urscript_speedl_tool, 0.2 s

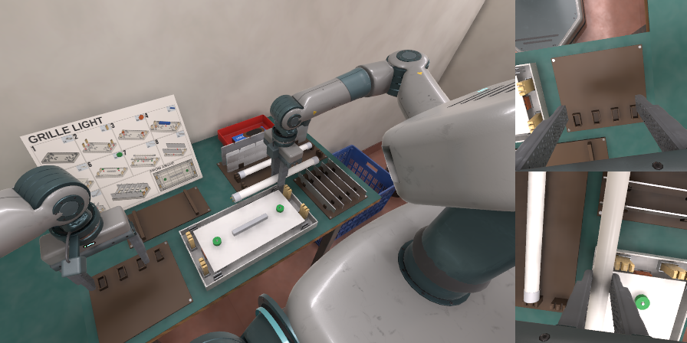R 89 650 573, 0 100 1, 54 1 -84, 25. L -279 569 231, 0 100 0, -85 0 -53, 100. Base. Camera 734, 2 73 68, 100 -3 0

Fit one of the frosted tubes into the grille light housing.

speedl(in_tool([-0.173, 0.141, 0.002, -0.01, -0.02, 0.01]), a=5) # right
rq_move(214) # right
speedl(in_tool([0.000, 0.000, 0.000, 0.00, 0.00, 0.00]), a=5) # left
rq_move(57) # left
set_base([0.000, 0.000, 0.00])
